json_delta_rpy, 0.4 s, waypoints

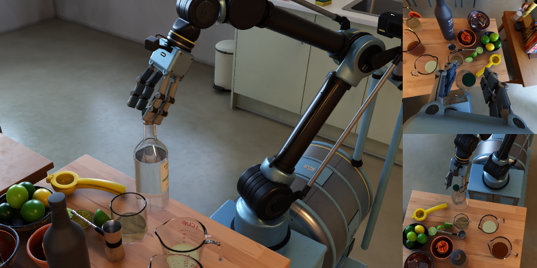R 600 -161 301, 51 -19 -84, -33 -94 1, 64. Camera 1271 479 816, -69 -49 -54, -59 81 2

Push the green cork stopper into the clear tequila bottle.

{"arm": {"position": {"x": -31.1, "y": 10.1, "z": 52.7}, "grip": 0.54}}
